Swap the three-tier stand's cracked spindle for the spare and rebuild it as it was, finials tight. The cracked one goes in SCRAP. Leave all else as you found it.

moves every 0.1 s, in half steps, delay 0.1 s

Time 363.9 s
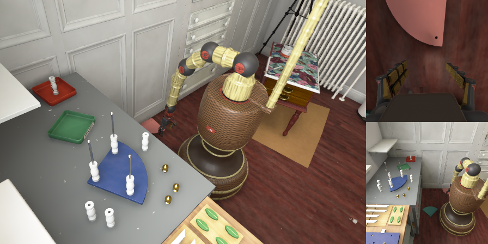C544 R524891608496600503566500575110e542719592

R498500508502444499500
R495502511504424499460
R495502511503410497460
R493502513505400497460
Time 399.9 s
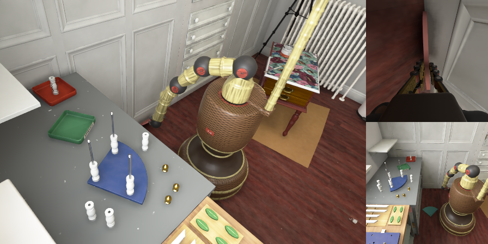C544 R496880629491564576446432550013e531735564

hold
hold
R500492500
R503486497
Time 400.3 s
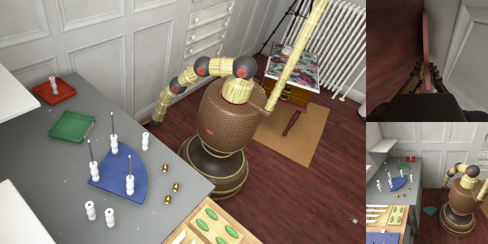C544 R496880629491564576446432550012e531735564

R508476494
R513470491
R518460486
R517454481500500502500
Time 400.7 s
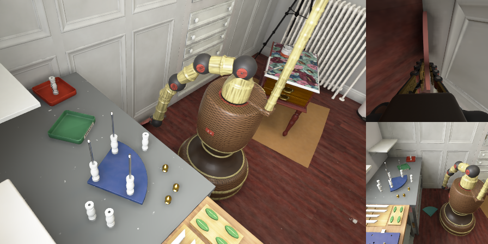C544 R497876628490564576447432551012e529730565

R501448478499492506500
R483450475496482509500
R474450473495478511500
R472452473493476511500
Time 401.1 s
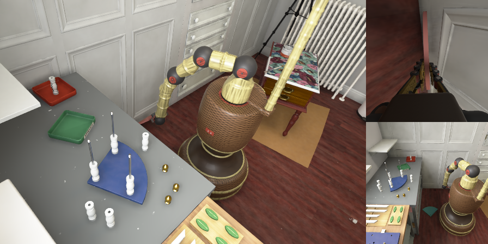C544 R496866623481565573446431548012e526719566

R472452471493476511500
R472452473493476513500
R472450473495476513500
R470450472495476513500
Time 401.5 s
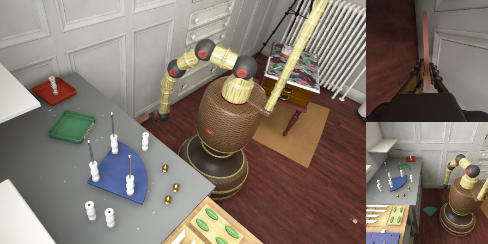C544 R490858617465567565444429543012e525708567

R468448472495476513500
R465448475496474516500
R463448475496474518500
R462446477497474520500
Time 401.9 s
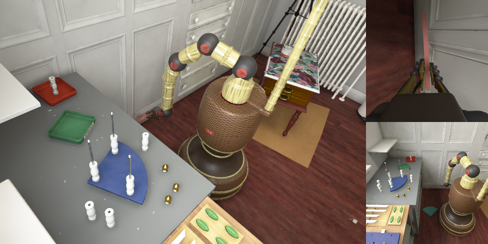C544 R486850611453568556442428539013e526698570

R460446478497474520500
R464452479498476518500
R468456480498480516500
R468462486498482518500
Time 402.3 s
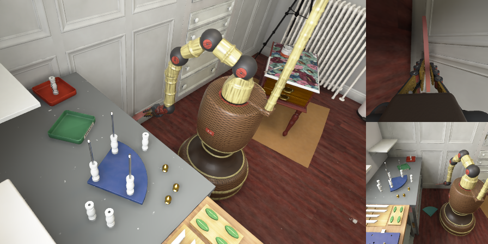C544 R480840605439567543442426533014e527690573

R475472492500484516500
R478478497501488515500
R481482502
R485486505504494511500
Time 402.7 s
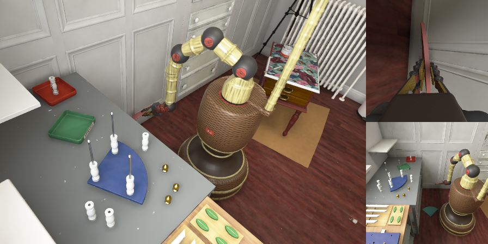C544 R478837602434565537443424532015e528687574

hold
hold
hold
R491492504
R493492502
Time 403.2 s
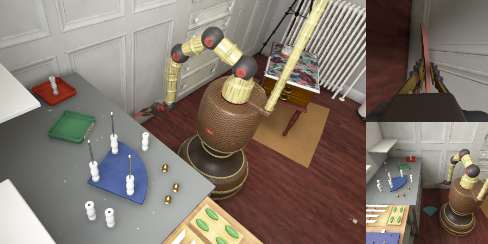C544 R477836602434565537443424531015e528686574

R499492498
R503492495
R507492487
R506494483502496507500
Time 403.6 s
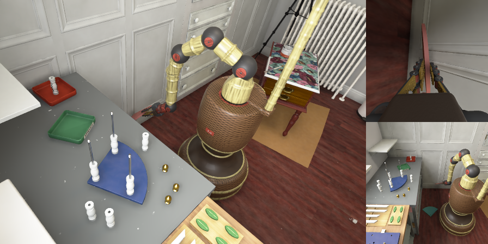C544 R479836600433564537444423531014e528687574

R495494476503494505500
R489496471501492504500
R488496466500492500500
R490498465500492500500
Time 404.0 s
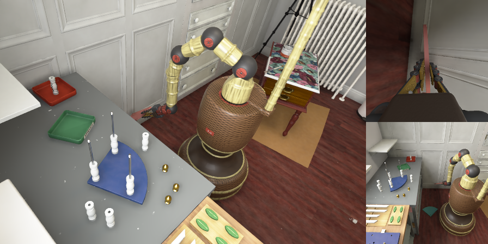C544 R478836596430563535444422528012e528687572

R488496466500492500500
R490496465500492500500
R490496465500492500500
R490496465500492500500
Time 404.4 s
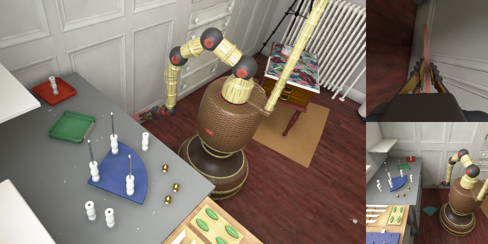C544 R476836589429563531442422525012e526687568

R489496467498492500500
R489496471498492500500
R492496475500494500500
R493494480500494500500
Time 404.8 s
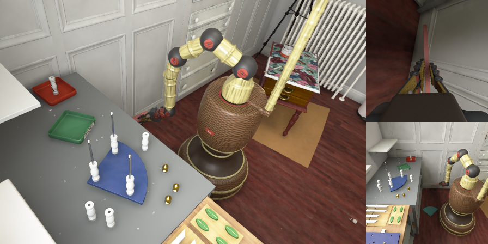C544 R473836582428564526440423522012e524686564

R495494485
R496494491
R499496496
hold
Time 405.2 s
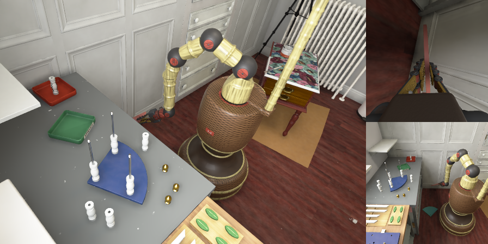C544 R472836579428565525439424521012e523686562

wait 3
R501488496
R502478492500498502500
R501464486
R502452482501496502500
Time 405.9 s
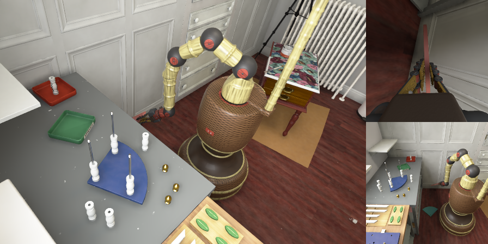C544 R472833578427564524439423521012e523685561

R502436474501494502500
R503424470501494502500
R502414466501494504500
R503410464501492504500
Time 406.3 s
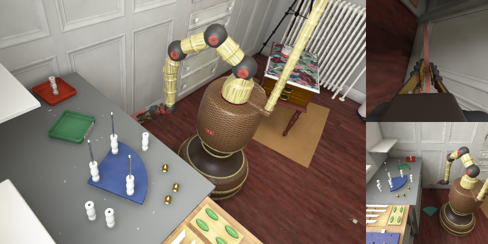C544 R473821573426564522439423518012e523674559

R503408464501492504500
R503410464501492504500
R501410463501492504500
R501408463499494504500
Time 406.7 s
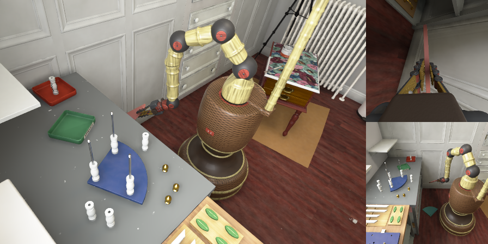C544 R473803565424562519440422514012e524658554

R501408463499494504500
R502408466501494504500
R500406473501494506500
R500404482501496506500
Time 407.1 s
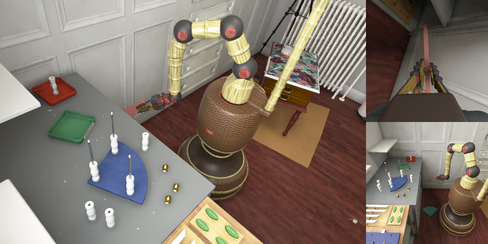C544 R473786558422561516440421512012e527641548

R499402487501496506500
R498402489501496506500
R496400489501496506500
R496402489501498506500
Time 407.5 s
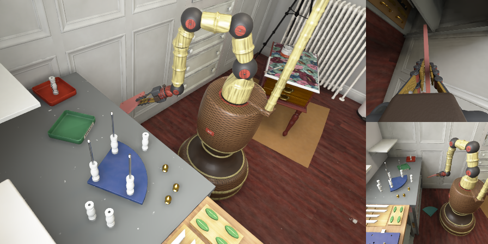C544 R473767556420558514443419510012e534624546

R497402487501498506500
R499402487501498506500
R498400489501496506500
R498400489501498506500
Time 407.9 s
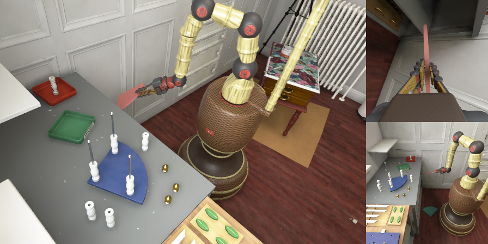C544 R473748553418556513445417509012e544608542

R496400491502498509500
R496400491502498511500
R493402494502498517500
R490400500503500523500
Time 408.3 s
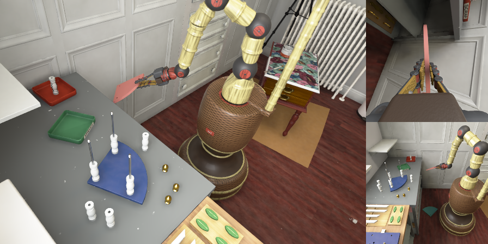C544 R472729551415551512449414507012e556594539

R489400502504500526500
R489400504504500528500
R489400502504500528500
R489400502504500528500
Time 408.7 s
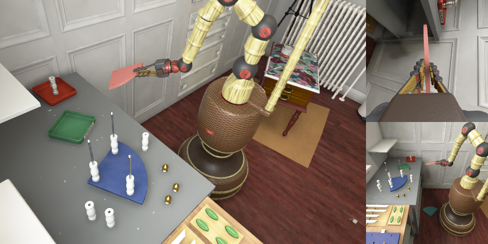C544 R469709551407536513465407505012e567586538

R489398502504500528500
R488402499504498528500
R481422483502488525500
R473444467501476523500
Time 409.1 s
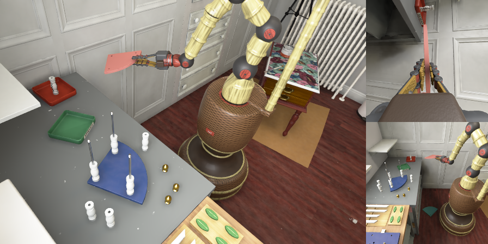C544 R467690551403518513482402503012e575582536

R471460458501472521500
R472462460502472519500
R480468464501476515500
R484472472499480512500
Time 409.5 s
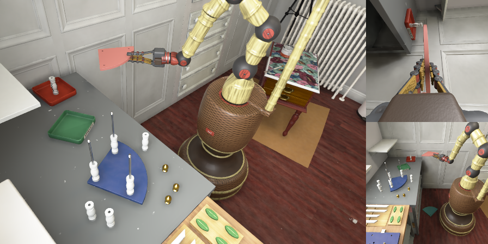C544 R461682543400505494495400500012e573584538

R489480479500486508500
R493484486501490506500
R498490493499494504500
hold
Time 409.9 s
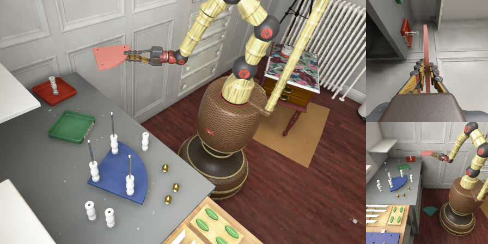C544 R458679539401501485499400500012e572585540

R502496500500500502500
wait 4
R504494501
hold
hold
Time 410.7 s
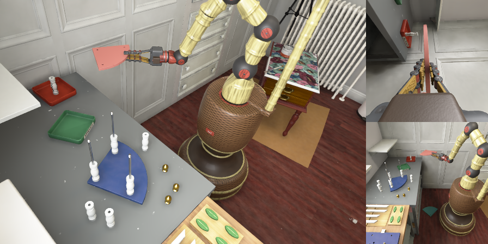C544 R458679539401500484500400500012e571585540

hold
R505498495500496502500
R507500487500492502500
R509502478500488502500
R510502467500482502500
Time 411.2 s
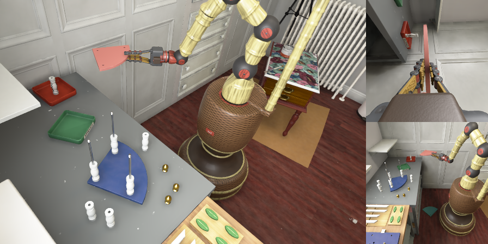C544 R459680538402500482500400500012e571585540

R513504454500474502500
R517506445500468502500
R521508439500464502500
R521510437500462502500
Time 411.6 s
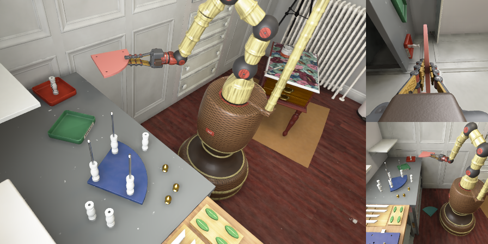C544 R461681530406499466500400501012e569587542

R520508435500462502500
R522510435500462502500
R522508433500462502500
R522510435500462502500
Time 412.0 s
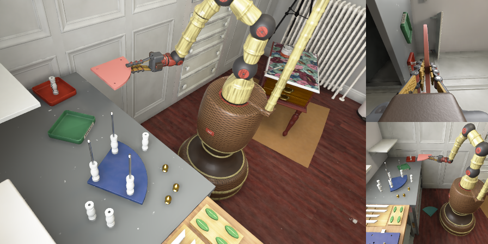C544 R464684517418499443501400501012e564590544

R520508435498462501500
R522510435498462501500
R522510433500462502500
R522510433499462504500
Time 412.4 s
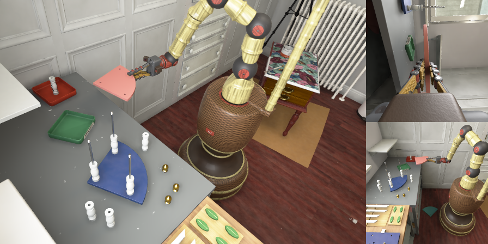C544 R468686504435498424501400502012e557593545

R523522431500466502500
R521538429500468502500
R522548427500470502500
R521548431500470502500
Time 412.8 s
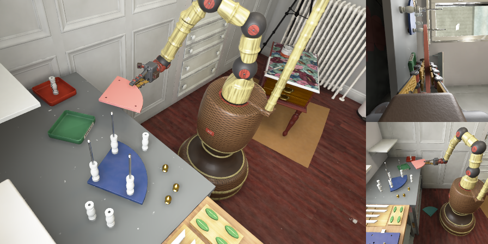C544 R472691490455497411501400503012e549599543

R518552443500476500500
R514554460500484500500
R509554480500492502500
R506548493
